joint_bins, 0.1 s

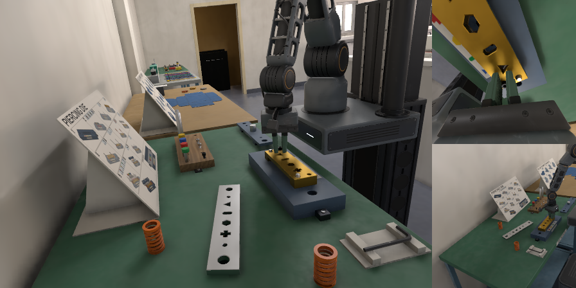R joints -36 19 137 1 24 146, 305 180 74, -1 0 -100, 94 -35 -1, 11. Torso joints 569. Base. Camera 592 870 371, -14 -93 -34, -98 19 -11

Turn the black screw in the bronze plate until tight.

128 128 128 128 128 128 72 128 128 128 128
